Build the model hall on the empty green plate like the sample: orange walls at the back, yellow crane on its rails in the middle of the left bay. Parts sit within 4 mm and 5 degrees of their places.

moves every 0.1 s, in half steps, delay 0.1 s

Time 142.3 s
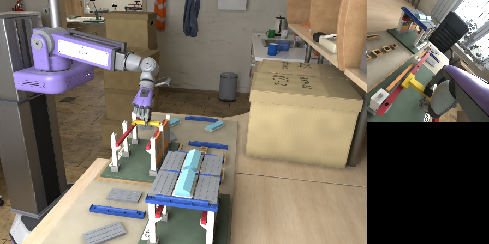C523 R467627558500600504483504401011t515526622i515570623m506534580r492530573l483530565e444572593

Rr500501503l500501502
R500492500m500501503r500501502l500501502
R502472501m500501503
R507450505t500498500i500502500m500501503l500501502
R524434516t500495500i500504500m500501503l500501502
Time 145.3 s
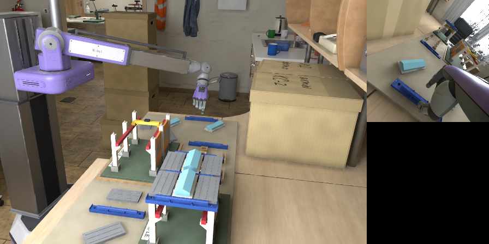C523 R531652657500600502484502401019t515521622i515574623m506536587r492531578l482532570e508594675

R498510499
hold
hold
hold
R499516497501502498500
R499534497t500502500i500498500
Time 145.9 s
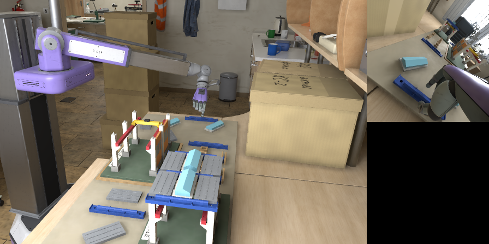C523 R531654657500600503484503401019t515521622i515574623m506536587r492531578l482532570e508597676

R499540497t500504500i500497500
R498530499t501509498i501492499m500499498r500499498l501500499
R498514499t500501500i500499500m500500501r499500500l500500501
Rt500505499i500494499m500500499r500500499l501500500
Rt499497501i499503500m500500501r500500501l500500501
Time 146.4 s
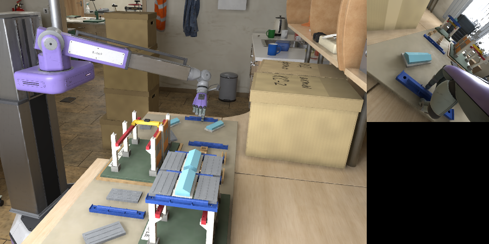C523 R531661657501600503483503401010t516527621i516568623m506536586r492531577l482532570e508603676

Rt500502500i500499500r500500499
Rt500497501i500504501m500500501r499500500
Ri500504501
R499500497
Rt500504500i500498500
Rt500506500i500494499
Ri500493499
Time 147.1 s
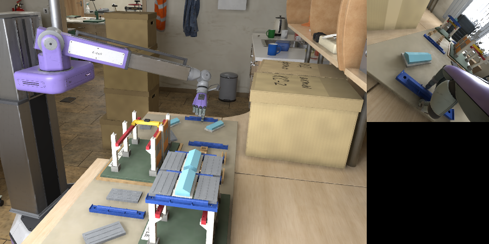C523 R531661657501600503483503401013t515525622i515570623m506536587r491531578l481532570e508604676

Rt500507499
Rt500507499i500499500
Rt500507499
Rt501506498m500500499
Rt501512496i501494499m500499497r501499497l501500498
Rt502517494i502488497m500498496r501499496l502499496
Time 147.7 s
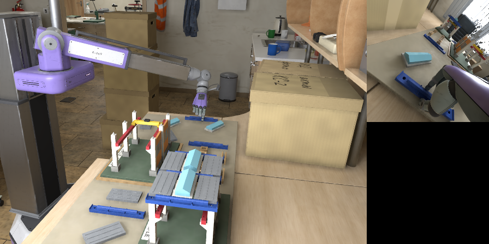C523 R531661657501600503483503401008t515528623i515565623m506536587r491531578l481532570e508603676

Rt501515495i502487497m500498496
Rt501515496i502486497m500498496r500499496l502500496
Rt501514496m500498496r500499496l502500496
Rm500499496r500499496
Ri502487497m500499496r500499496l501499496
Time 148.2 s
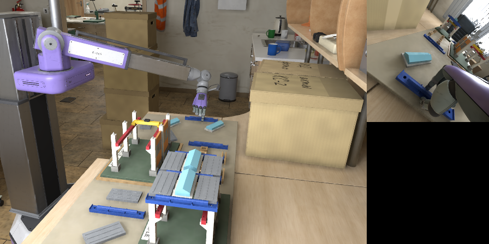C523 R531661657501600503483503401003t515530622i515564622m507533581r492530573l483531565e508604676

Rm500499496r500499496l501499496
Rm500499496r500499496
R498498499m500499496r500499496l500500498
R498496499m500499496r500499496l500501498
R498492499
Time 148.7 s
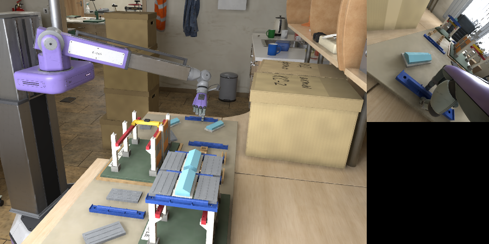C523 R531661657501600503483503401003t515530622i516564622m507532574r492528568l484530559e508603676

R498486499m500500497r500500497l500501499
R497474492
R493462480
R484442453m500501498r500501498
R475430426
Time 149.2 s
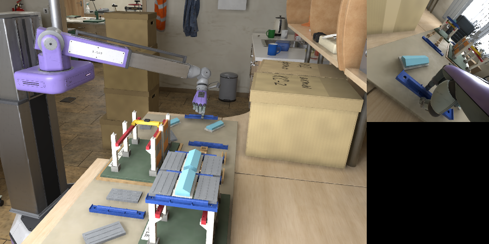C523 R530656655501600503483503401003t515530622i516564623m507532571r492528565l483531557e508600675

R465424405
R461426400
R457432400
R455436399
R449440399
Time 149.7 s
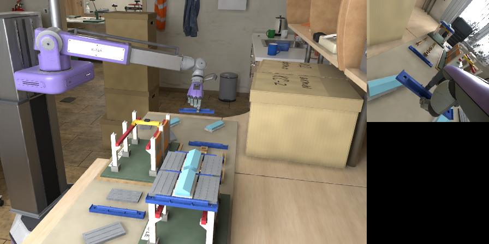C523 R522640633501600503483503401003t515530622i516564623m507533570r492529564l483531557e499585656

R444442400
R440444400
R437444401
R434446402497502501500
R429450405
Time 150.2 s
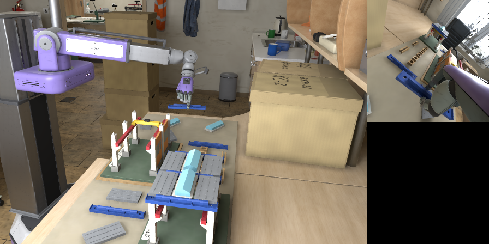C523 R509626609501600503483503401003t515530622i516564623m507533570r492529564l483531557e486573636

R424452407
R419454409
R416458412
R412462415
R407468418
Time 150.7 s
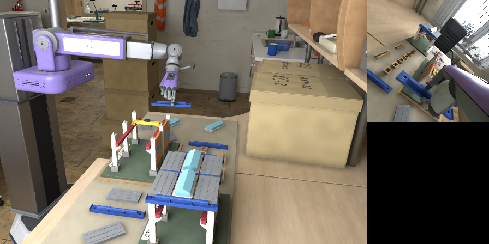C523 R490616587501600503483503402003t515530622i516564623m507533570r492529564l483531557e468564618

R407476424
R418492439
R436508454
R462518475
R485518490
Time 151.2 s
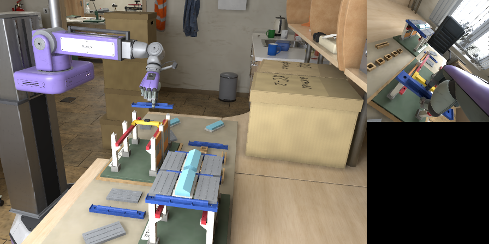C523 R472614573501600503483503402003t515530622i516564623m507533570r492529564l483531557e449561605

R496512499
hold
hold
hold
R500502500499500502500
R502506501496502505500
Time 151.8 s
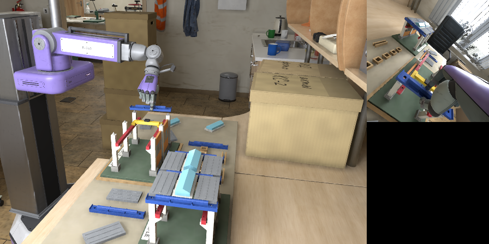C523 R471616572500600502482502402003t515530622i516564623m507533570r492529564l483531557e447563604

R502510501495502507500
R502510501
R498510499
R498510499
R498512499
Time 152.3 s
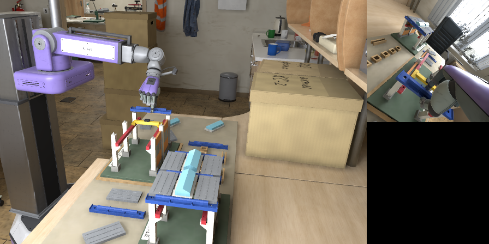C523 R471618572497600500482499402003t515530622i516564623m507533570r492529564l483531557e450566605

R498510499
hold
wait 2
Rt501507498i501493498
Rt501500500i499500500r500500499
Rt500499500i500501500r500500499
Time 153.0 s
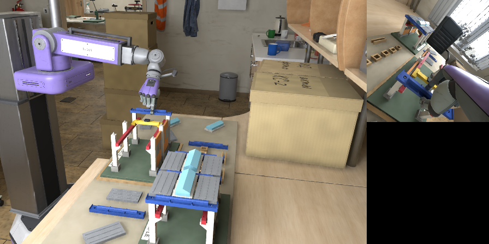C523 R471620572497600500482499402003t515530622i516564623m507533570r492529564l483531557e449567605

Rt500499500r499500500
Rt500499500i500501500r499500500
Rt500499500r500501500
Rt500495500i500505500m500500501r500500501
Rm500502505r500500503l499501504
Rm500501510l500500506
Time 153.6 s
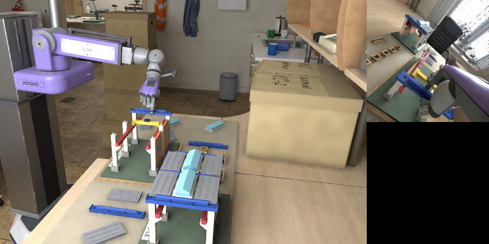C523 R471620572497600500482499402010t515526622i515569623m507533570r492529565l483531557e449567605

Rm500500510r499502509l500500510
R503488499m500502509l500500506
R507468498r499502506
R522454500t500497500i499503500m499503505r500501503l500501502
R545450500r500501503l500501502
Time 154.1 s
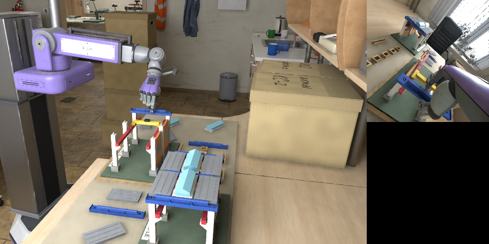C523 R472617572497600500481499402015t515524622i515571623m507535583r491531575l482531566e450566605

R575464501503500499500i500502500l500501505
R597482503m500500502
R609506505
R611526506501502498500
R607542506501502496500
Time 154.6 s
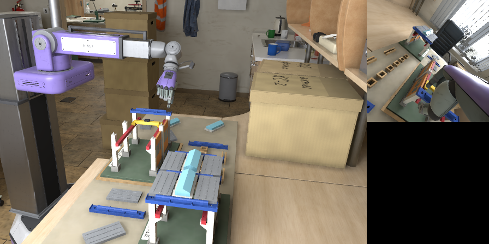C523 R492612573497600501481501402019t515521622i515574623m506536587r491532578l482532570e468560605

R603552509
R598560512
R590568511501500496500
R584576510
R577582510
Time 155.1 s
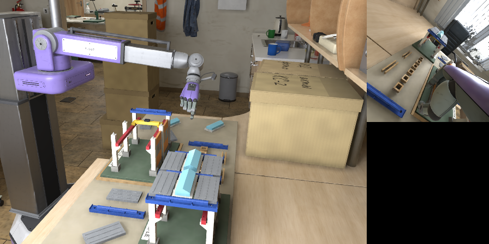C523 R517626575499600502480502402019t515521622i515574623m506536587r491532578l482532570e492571606

R570588512
R562592511
R547586507501500496500
R529570502
R513550501
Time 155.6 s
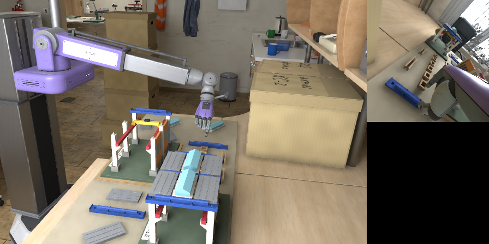C523 R532648578500600502480502402019t515521622i515574623m506536587r491532578l482532570e509590608

R502534501
R500518500
R498506499
hold
hold
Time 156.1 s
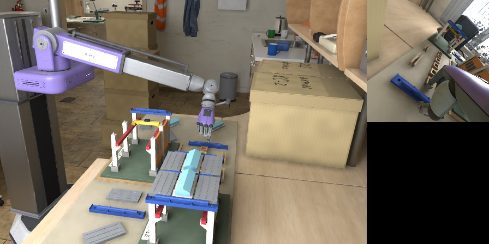C523 R533654578501600503480503402019t515521622i515574623m506536587r491532578l482532570e510597608

hold
R498516499
R498534499t500502500
R498540499t500503500i499497500
R498528499t501505499i500497500m500500499l501500500
R498514499t500501500i500501500m500501500
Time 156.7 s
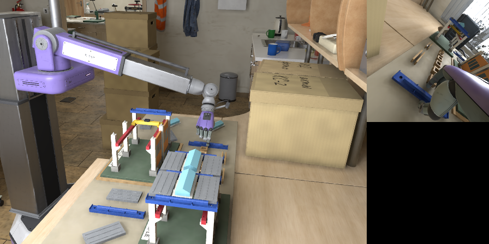C523 R533660578501600503480503402018t515522622i515573623m506536587r491532578l482532570e510602608

Rt500501500i500499500m500501500
Rt500504499i500495499m500500499r500499499
Rt501510498i501489499m500498496r500499496l501499497
Rt501514496i502485497m500498496l501499496
Rt501509498i501491499m500498496r500499496l502499496
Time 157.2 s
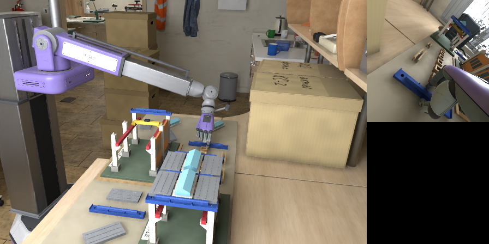C523 R533661578501600502480503402009t515528621i515568622m506536585r492531578l482532570e511603608

Rt501509497i502490498m500498496r500499496l502500496
Ri501491498m500498496r500499496l502500496
Rt501511497i501489498m500499496r500499496l501499496
Rm501499496r500499496l500499496
Rm501499496r500499496l500499497
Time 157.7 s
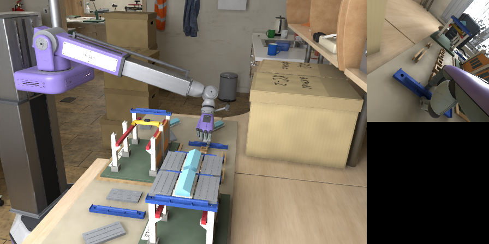C523 R533662578501600503480503402004t516531620i516565622m506533579r492530572l484531562e511604608

Rt501513496i502487497m500499496r500499496l500500497
Ri502486497m500499496r500499496
R498496499m500499496r500500496
R498494499m500500496r500500496l500501499
R498492499
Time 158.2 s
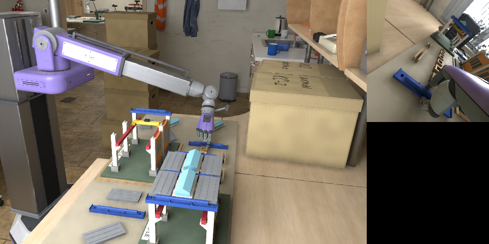C523 R533661578501600503480503402003t515531621i516565623m507532573r492528567l483530558e511603608

R497486497
R498472495
R495456490
R488428474
R478404455
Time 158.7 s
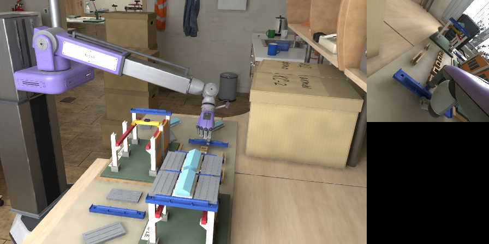C523 R533657578501600503480503402003t515531621i516564623m507532571r492528565l483531557e510599607

R469396441
R461398434
R449406431499498502500
R439410430
R427418434
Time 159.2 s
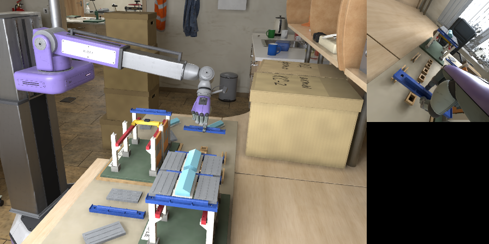C523 R526635565500600503481503402003t515531621i516564623m507532571r492528565l483531557e503580596

R420424435
R411430442
R402438448
R393446455
R386454461
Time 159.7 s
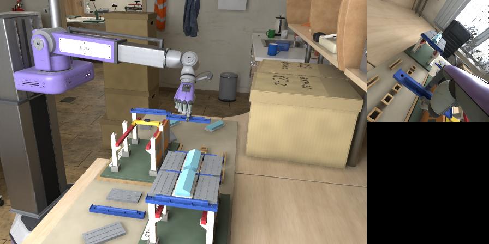C523 R507617550500600503481503402003t515531621i516564623m507532571r492528565l483531557e484565584

R383464470500498500500
R379472475
R375486485
R381498491
R403516497
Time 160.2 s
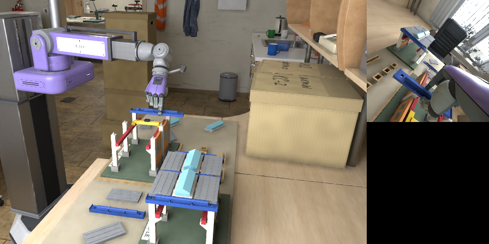C523 R479609543501600503482503402003t515531621i516564623m507532571r492528565l483531557e457558580

R430528499
R463532501
R483526500
R496514500
hold
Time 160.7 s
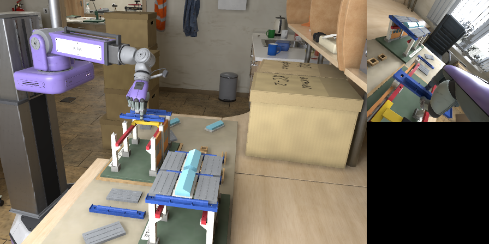C523 R464615543500600503482503402003t515531621i516564623m507532571r492528565l483531557e442563581

hold
hold
R500502500498500499500
R500506500496500499500
R501510503494500498500
R499510502
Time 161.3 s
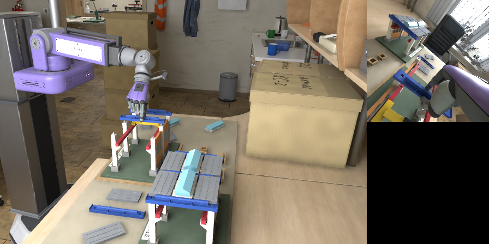C523 R464617543501600501482501402003t515531621i516564623m507532571r492528565l483531557e442564581

R499510502
R498512499
R500512500
R498510499
hold
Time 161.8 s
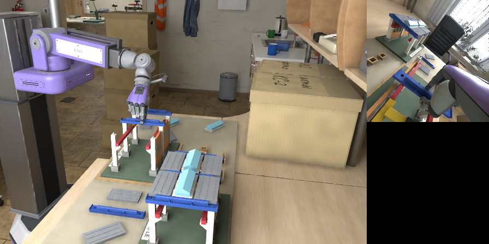C523 R464620543501600500482500402003t515531621i516564623m507532571r492528565l483531557e442567582

R498500499
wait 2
Rt501507499i501493499
Rt501500500i500499500r500500501
Rt500499500i500501500r500500499
Rr500500499
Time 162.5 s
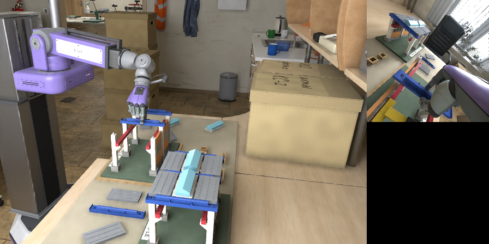C523 R464620543501600500482500402005t516529621i516565623m507533571r492528566l483531557e442567582

Rt500500499i500501500r500500499
Rt500499500i500501500
Rt500496500i500505500
Rt500496500
Ri500505500m500500503r500500503l500500502
Rm500500506r499501505l500500506
Rt500499501i500501500m500502511r499501505l500499507
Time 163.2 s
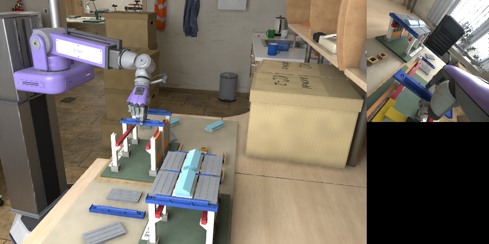C523 R464620543501600500482500402012t515525621i516571623m507532572r492528567l483531558e442567582

Rm500503507l499501506
R499486497m500502505r500501503l500501504
R500464496m499501503r500501503l500501503
R503450480t500497500i500502500m499501503r500501503
R507450458m499501503r500501503l500501502
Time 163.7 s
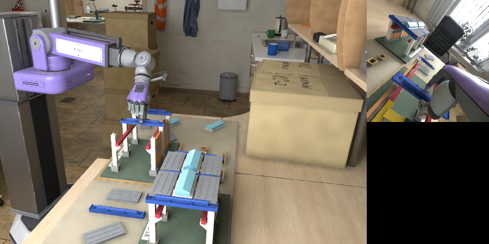C523 R464616542501600500482500402015t515524622i516572623m507535582r492530574l482531565e442565582

R509466426m500501503r500501503l500501502
R511488397i499501500r500501503l500501502
R508510379500500500500m500501502l500501504
R503528375m500500502l500500504
R498538375500500500500
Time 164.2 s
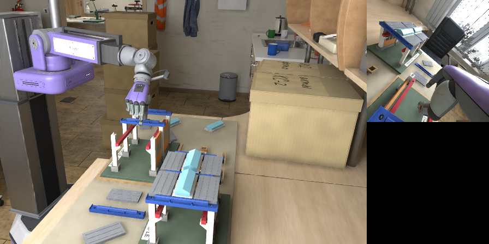C523 R467612522501600501482501402019t515521622i515574623m506536586r492531578l482532569e446560566

R492544379500500500500m500500501
R487548382
R482554384500500500500
R477558386
R474560388
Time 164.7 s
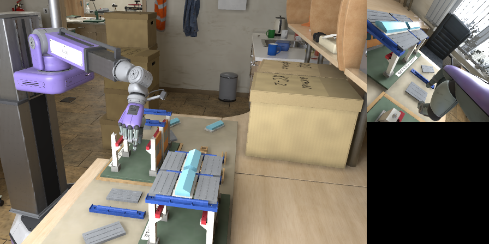C523 R464623493500600502482502402019t515521622i515574623m506536587r492532578l482532571e447569540

R470564392
R467568395
R463572400500500500500
R463576407
R468576421
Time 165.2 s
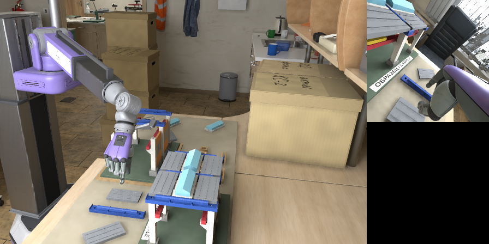C523 R457639468500600503482503402019t515521622i515574623m506536587r492532578l482532571e443582516

R475570443
R483556466
R490540486
R495522496
hold
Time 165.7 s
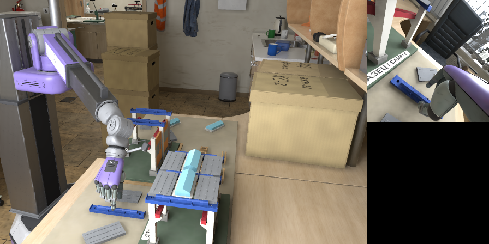C523 R453653457501600503482503402019t515521622i515574623m506536587r492532578l482532571e439596504

hold
R499498502
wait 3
R499498502
R500498504
hold
R499498502
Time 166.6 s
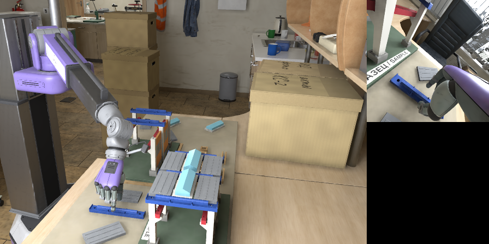C523 R453654458500600503482503402019t515521622i515574623m506536587r492532578l482532571e439597504

hold
hold
R499518502500498500500
R499536502t500502500i500497500
R499540502t500501500i500495500
R500528500t500506499i501491499m500500498r500499498l501500499
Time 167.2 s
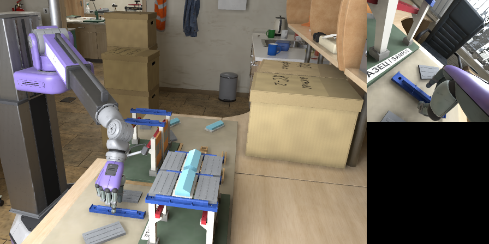C523 R453658458500600503483503401019t515521622i515573623m506536587r492532578l482532571e439600504

R499516502t500503500i500499500m500501500r500500499l500501500
Rm500500501
Rm500500501l500500501
R498500499i500504500
Ri500504500
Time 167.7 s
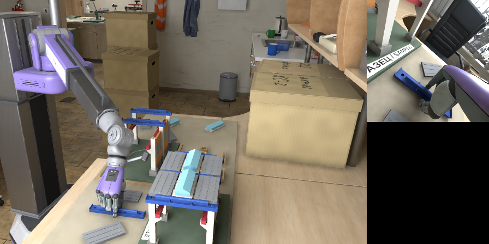C523 R453661458500600502483502401012t515525622i515568623m506536587r492532578l482533570e439603504

Rt500503500i500496499
Rt500505500i500498500
Ri500499500
Rt500505500i500499500
Rt500506500i500498500
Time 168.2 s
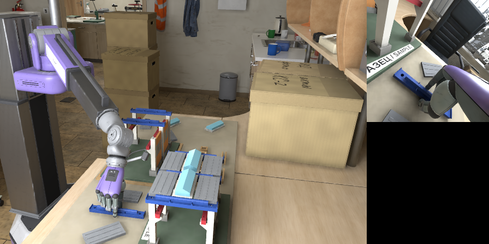C523 R453661458500600503483503401011t515526622i515567623m506536587r492532578l482532571e439603504

Rt500507500
Rt500507499i500498500
Rt500509499i501496500
Rt500509499i501495500
Ri500499500
Rt500509497i500496499m500500499l501500500
